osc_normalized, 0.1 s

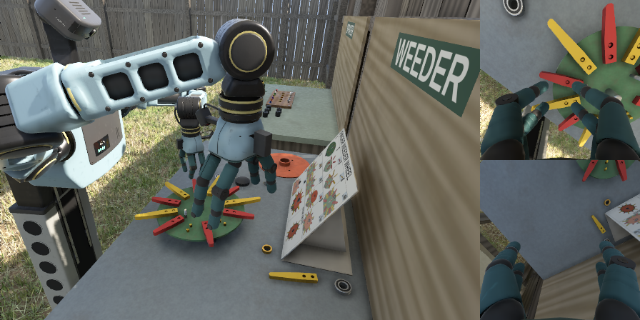R 524 -358 359, 0 0 -100, 64 77 0, 112, tips 19 -66 131, 19 66 131, -19 66 131, -19 -66 131. L 342 102 134, 1 -1 -100, 59 -81 1, 33, tips 19 25 131, 19 -24 131, -19 -25 131, -19 25 131. Base. Camera 547 -733 619, -5 89 -46, 100 7 3

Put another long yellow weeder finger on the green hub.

[0.000, 0.000, 0.000, 0.000, 0.000, 0.000, -1.00, 0.000, 0.000, 0.000, 0.000, 0.000, 0.000, 0.000, 0.000, 0.000, 0.000, 0.000, 0.000, 0.048, 0.140, -0.006, 0.000, 0.001, 0.059, 0.41, 0.000, 0.000, 0.000, 0.000, 0.000, 0.000, 0.000, 0.000, 0.000, 0.000, 0.000, 0.000, 0.000, 0.000, 0.000]
